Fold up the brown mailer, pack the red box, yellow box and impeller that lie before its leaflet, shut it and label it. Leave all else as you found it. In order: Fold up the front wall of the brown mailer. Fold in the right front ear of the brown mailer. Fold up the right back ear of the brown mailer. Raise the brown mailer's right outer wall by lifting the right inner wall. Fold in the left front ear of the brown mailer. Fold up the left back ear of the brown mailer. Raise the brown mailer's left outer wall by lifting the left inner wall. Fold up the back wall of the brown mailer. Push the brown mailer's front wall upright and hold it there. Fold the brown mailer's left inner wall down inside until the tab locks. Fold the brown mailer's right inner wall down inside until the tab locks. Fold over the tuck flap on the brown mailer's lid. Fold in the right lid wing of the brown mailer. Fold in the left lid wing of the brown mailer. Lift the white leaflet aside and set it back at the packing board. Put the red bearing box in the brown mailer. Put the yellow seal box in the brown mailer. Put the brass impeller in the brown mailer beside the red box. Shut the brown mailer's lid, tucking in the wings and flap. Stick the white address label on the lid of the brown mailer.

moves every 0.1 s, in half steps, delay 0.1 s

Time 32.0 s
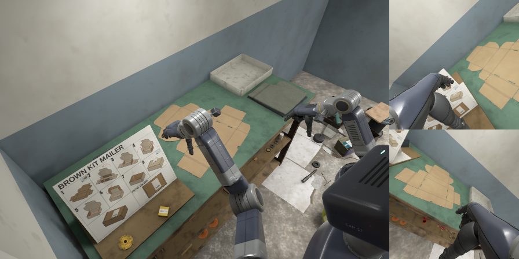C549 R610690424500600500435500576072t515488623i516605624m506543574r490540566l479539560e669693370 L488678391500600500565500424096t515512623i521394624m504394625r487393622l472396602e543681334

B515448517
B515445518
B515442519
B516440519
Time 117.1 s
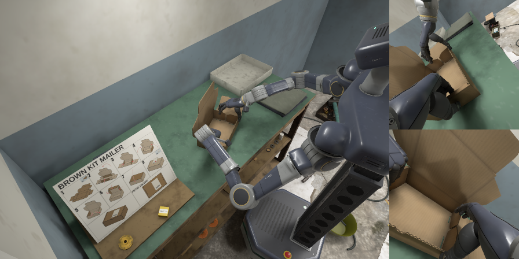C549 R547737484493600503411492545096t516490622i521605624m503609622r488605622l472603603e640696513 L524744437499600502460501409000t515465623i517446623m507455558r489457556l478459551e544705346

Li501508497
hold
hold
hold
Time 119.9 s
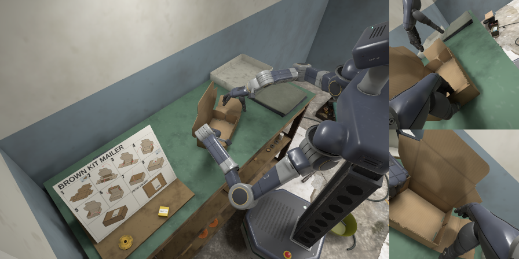C549 R552720485497600500409497541096t516488623i521604625m504606626r488607622l473601604e641688518 L523744437499600501459500409000t515466624i517446623m507455560r489457556l478459551e544705346

R504498498
hold
L504516496498500498500
L506530494498502496500
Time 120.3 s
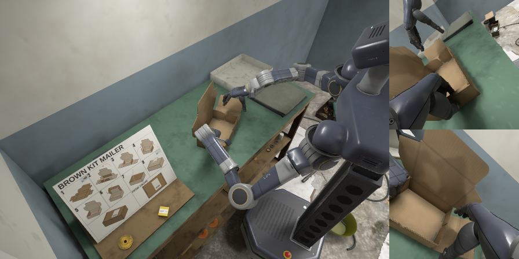C549 R552720485497600500409497541096t515488623i521604625m504606626r488607622l473601604e641688518 L524744437499600501460501409001t515466624i517446623m507455560r489457556l478459551e544705346

L506534492
hold
R500496500502498502500
R504486498504498504500
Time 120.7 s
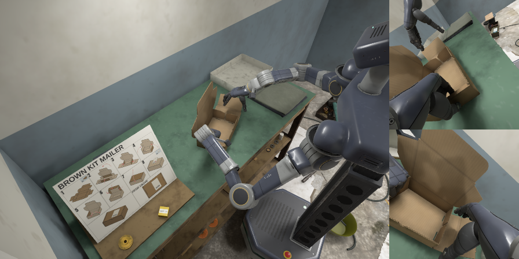C549 R552720485497600501409497541096t515488623i521604625m504606626r488607622l473601604e642688518 L524745437499600502459501409001t515467624i517447623m506455559r489457556l478459551e544705346

R506480504502488504500
R505482514502472504500
R505484522500464504500
R505484524500462502500
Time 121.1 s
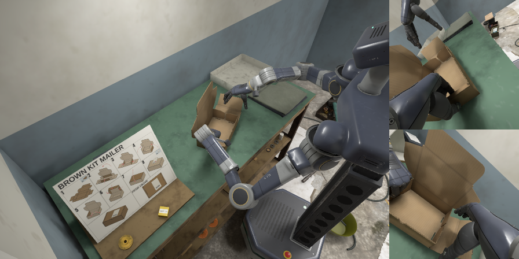C549 R554716487493600502404493528096t515488623i521604625m504606626r488607622l473601604e649687519 L524745437499600501459501409000t515467624i517447623m507455558r489457556l478459551e544705346

R503484524500462502500e540484511
R503484522500462504500
R505484522500462504500
R505484522500462504500
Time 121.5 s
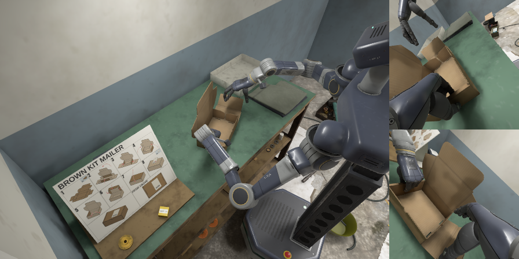C549 R555712492491600499400491499096t515488623i521604625m504606626r488607622l473601604e656684521 L524745437499600501459501409000t515467624i517447623m507455558r489457556l478459551e544705346

R505484522500462502500
R503484520500462502500
R503486520502462502500
R505486522502464504500
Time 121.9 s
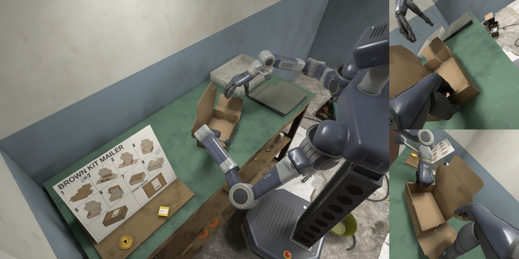C549 R556709497489599496405489471096t515488623i521604625m504606625r488607622l473601604e658684521 L524745437499600501459501409001t515467624i517447623m507455558r489457556l478459551e544705346

R503490514500474502500
R500496504500488500500
hold
hold
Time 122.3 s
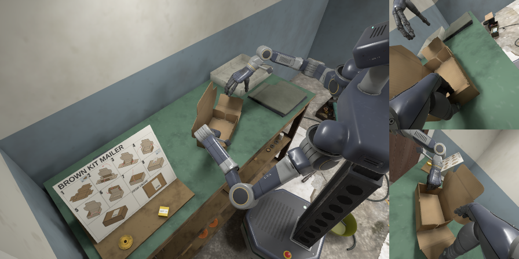C549 R556707500489599495411487457096t515488623i521604625m504606625r488607622l473601604e657684521 L524745437499600501459501409001t515467624i517447623m507455558r489457556l478459551e544705346

hold
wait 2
R496502500
hold
R496502498
